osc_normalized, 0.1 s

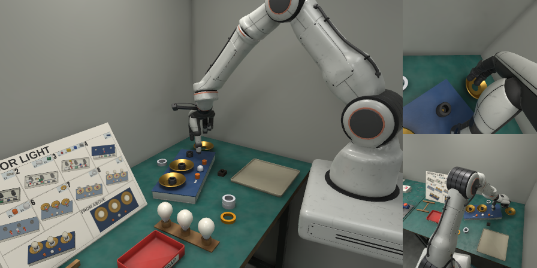R 664 -287 78, 1 -1 -100, 54 -84 2, 109, tips 21 1 176, 34 131 178, 9 131 178, -14 57 94, -30 55 85. Base. Camera 151 775 594, 39 -84 -37, -91 -41 -1

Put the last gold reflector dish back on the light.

[0.010, -0.140, -0.013, 0.004, -0.001, -0.044, -0.59, 0.000, 0.000, 0.000, 0.000, 0.000, 0.000, 0.000, 0.000, 0.000, 0.000, 0.000, 0.000, 0.000, 0.000, 0.000, 0.000, 0.000, 0.000]
